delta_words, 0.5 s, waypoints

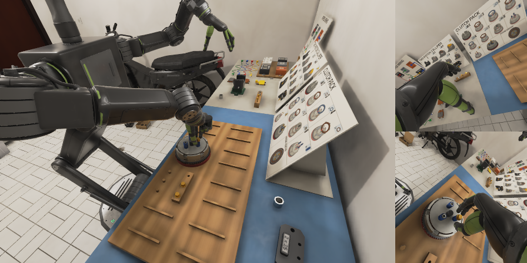R -30 401 493, 1 100 0, 28 0 96, 24, tips 15 28 125, 24 66 126, 7 67 126, -10 40 65, -22 39 59. L 79 188 864, 0 100 0, -97 0 24, 96, tips 15 12 123, 21 -106 124, 4 -106 125, -13 -107 122, -28 -104 102. Base. Camera 505, -4 60 80, 100 7 0

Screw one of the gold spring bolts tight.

R right 0 ccw 18 close 1t500499500i500500500m500499500r500500501l500501500 L right 0 B500500500
